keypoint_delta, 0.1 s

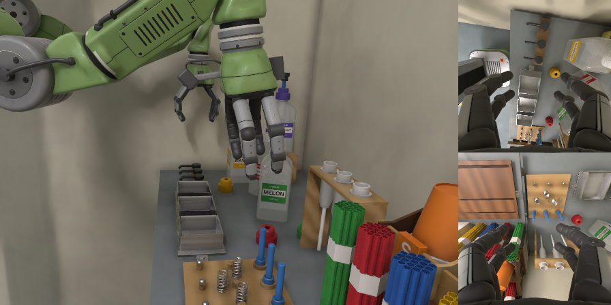R 45 139 485, 18 98 2, -17 1 99, 78, tips 18 -50 147, 18 43 147, -18 43 147, -18 -43 147. L -89 181 1036, -1 100 0, 96 1 27, 78, tips 18 50 147, 18 -43 147, -18 -43 147, -18 43 147. Base. Camera 1156, 1 27 96, 100 -5 0

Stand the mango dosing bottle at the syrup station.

R492493536500500520507498486t500509500i500490500m500490500r500510500 L538499523467499529537501473t500492500i500512500m500512500r500488500 B500500500
